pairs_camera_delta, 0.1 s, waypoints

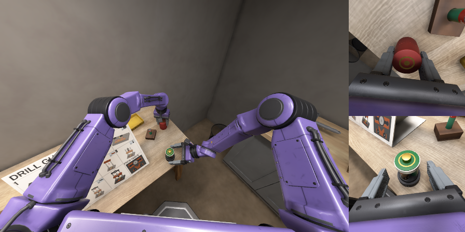R -11 218 657, -86 26 44, 7 -79 61, 82. L -79 48 810, 0 67 74, -98 -14 12, 53. Base. Camera 685, 0 -66 -75

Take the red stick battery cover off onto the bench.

R: position x=+2 y=-6 z=-7 rotation rx=+1.2 ry=+2.3 rz=-6.8 | L: position x=+0 y=+0 z=+0 grip=-10 | base forward=+1 left=+0 turn_left=+0.0
